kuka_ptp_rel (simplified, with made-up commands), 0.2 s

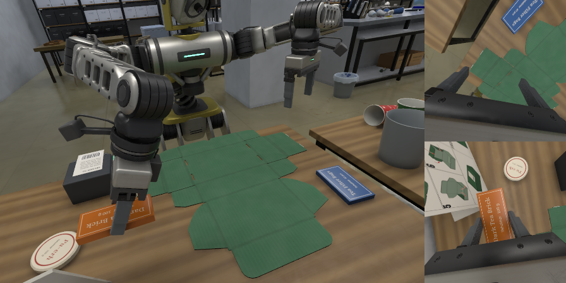R joints 104 19 -115 46 -89 95 -67, 603 -296 160, 0 -42 -91, -100 1 0, 55. L joints 112 53 -97 110 -74 96 -98, 401 220 201, 0 0 -100, 42 -91 0, 110. Torso joints 332. Base. Camera 918 -218 448, -82 26 -51, 34 94 -8

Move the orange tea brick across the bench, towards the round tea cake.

R: PTP_REL {A1 0.24, A2 0.20, A3 0.05, A4 0.61, A5 -0.01, A6 0.04, A7 0.40}
R: GRIP(47.0)
L: PTP_REL {A1 0.24, A2 0.33, A3 0.13, A4 0.52, A5 0.09, A6 0.13, A7 0.23}
SET_base({forward -5.1, left 0.0, turn_left -0.13})
